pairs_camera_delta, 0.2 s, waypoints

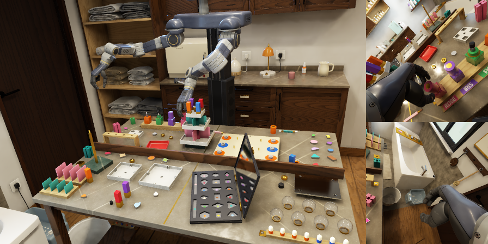R -513 -222 1805, 8 91 40, -87 26 -43, 26, tips 15 26 124, 23 67 126, 6 67 125, -10 40 66, -22 39 60. L 4 -52 1711, 9 93 35, 51 -35 79, 39, tips 15 -20 124, 24 -74 126, 6 -74 125, -10 -40 64, -21 -39 57. Base. Camera 752, -9 -91 -40

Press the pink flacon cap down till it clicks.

R: position x=+0 y=+0 z=+0 thumb thumb_x=+0 thumb_y=+1 thumb_z=+0 index index_x=+0 index_y=+0 index_z=+0 middle middle_x=+0 middle_y=+0 middle_z=+0 ring ring_x=+0 ring_y=+1 ring_z=-1 little little_x=+0 little_y=+0 little_z=+0 | L: position x=-2 y=+1 z=+0 rotation rx=+0.3 ry=+0.3 rz=+0.5 grip=-1 thumb thumb_x=+0 thumb_y=+0 thumb_z=+0 index index_x=+0 index_y=+0 index_z=+0 middle middle_x=+0 middle_y=+0 middle_z=+0 ring ring_x=+0 ring_y=+0 ring_z=+1 little little_x=+0 little_y=+0 little_z=+2 | base forward=+0 left=+0 turn_left=+0.0
